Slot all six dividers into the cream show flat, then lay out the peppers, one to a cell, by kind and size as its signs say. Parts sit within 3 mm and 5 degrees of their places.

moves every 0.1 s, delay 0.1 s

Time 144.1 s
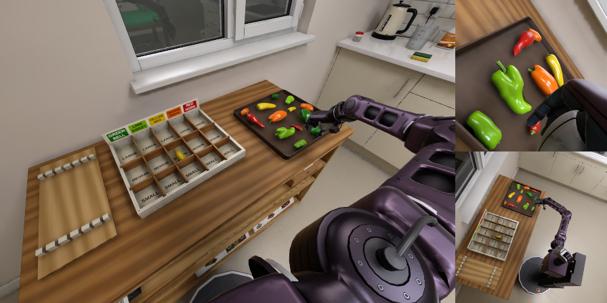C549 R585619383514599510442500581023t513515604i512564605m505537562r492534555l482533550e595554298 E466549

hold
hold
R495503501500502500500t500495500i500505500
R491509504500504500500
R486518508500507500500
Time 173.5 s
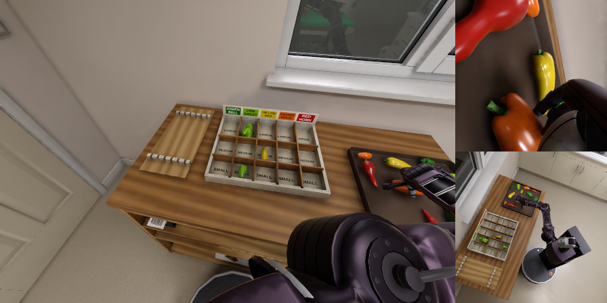C549 R662638330555581480535500594038t513504605i513573605m505537562r491534555l482533550e603569264 E466549

Rt500503500i500495500
Rt500503500i500495500
Rt500503500i500495500
Rt500504500i500495500
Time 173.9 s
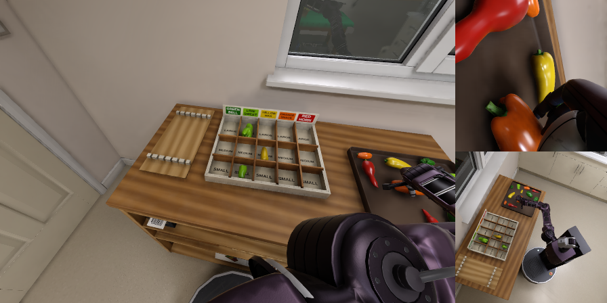C549 R662638330555581480535500594032t512508605i513568605m505537562r491534555l482533550e603569264 E466549

Rt500504500i500495500
Rt500502500i500498500
Rt501507499i501494499m500500498r500500499l500500499
Rt501512499i501489498m500500497r500500497l501500498
R498495500t501512499i501488498
R498486500t500513499i501487498m500500497l501501498
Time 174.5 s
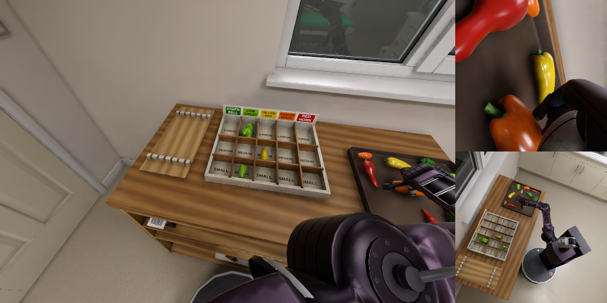C549 R662638330555581480535500594028t513510604i513564605m506537561r491534554l482533549e603569264 E466549

R498474500r500500498l501500498
R498462500m500500497r500500498l500500498e505479492
R490460506499496500500r500500498l500500498e504477492
R478467514498490500500
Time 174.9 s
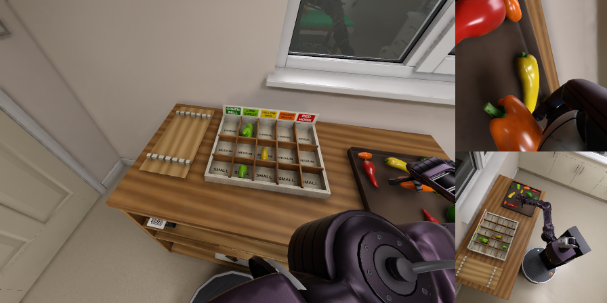C549 R661628330555581480535500594027t512511605i512563605m506537558r492534552l483533546e605563261 E466549

R464478524497483500500t501513498m500500498r500500498l500501498
R453489533496477501500
R446496538496474501500
R444499538496473500500m500500498r500501498l500501499e499492520
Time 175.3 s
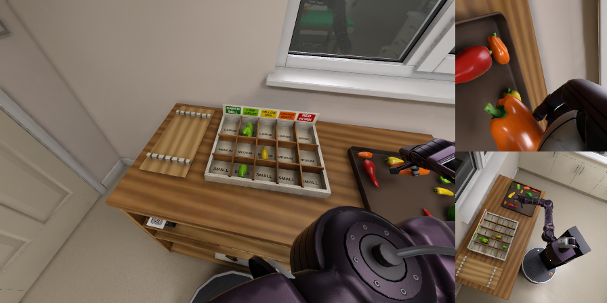C549 R649618339558581489514504599027t512511604i512563605m506537555r492534549l482534544e606554261 E466549

R443500538496472500500e498493523
R444500538496472499500
R445500537497473499500
R444501537498472500500
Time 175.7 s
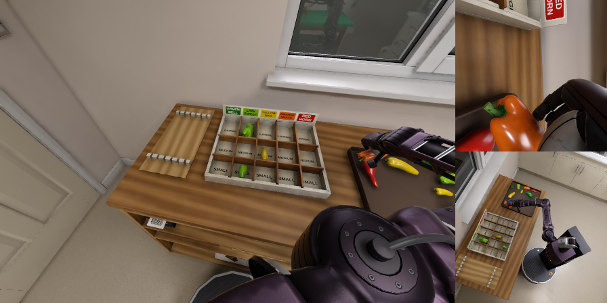C549 R627618355559581507476510596026t513511604i512563605m506537553r492535548l482535543e605551270 E466549

R445501537500471501500e491495534
R446502537501471501500e489498533
R448502536502472501500m500501499r500501499
R453502532502474502500
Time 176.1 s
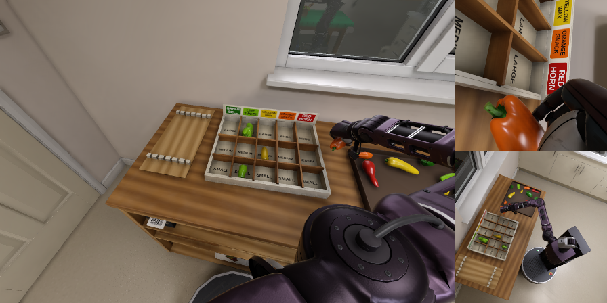C549 R604618372551581529439511579026t513511604i512563605m506537553r492535548l482535543e602548283 E466549

R456502530502476503500
R454502531502474504500
R451502532502472504500
R451501533503472504500
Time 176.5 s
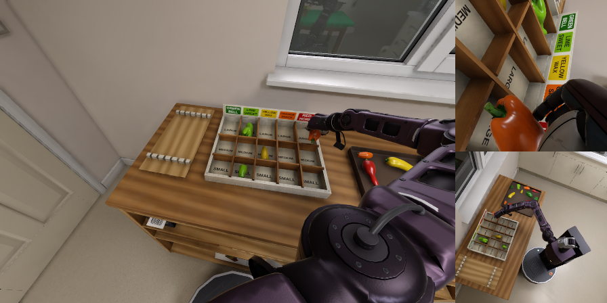C549 R583620387532582548413505548027t513511604i512563605m506538552r492536547l482535543e594554299 E466549

R456499531502476503500
R468498523502482502500
R478499514501488502500
R490499505501494501500
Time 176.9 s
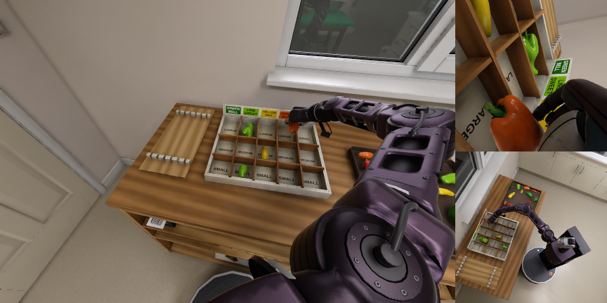C549 R568620398514582556402502522027t513511604i512563605m506538552r492536547l482535543e585555310 E466549

R496499500
hold
hold
hold
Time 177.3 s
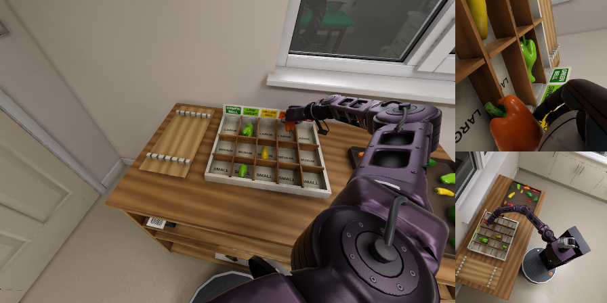C549 R566621400510581557401500517027t513511604i512563605m506538552r492536547l482535543e583555313 E466549

hold
hold
R500499497
hold
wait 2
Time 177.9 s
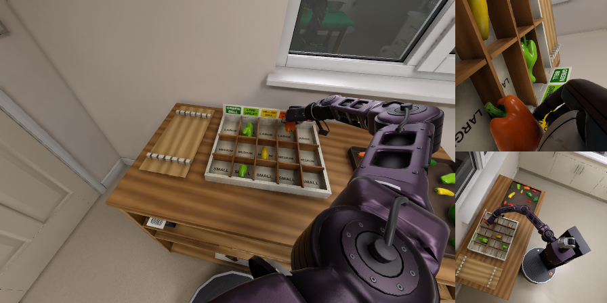C549 R566621399510581557401500517027t513511604i512563605m506538552r492536547l482535543e583555312 E466549

R499504499
R499511499500501500500
R498519500500502500500
R499523500500502500500
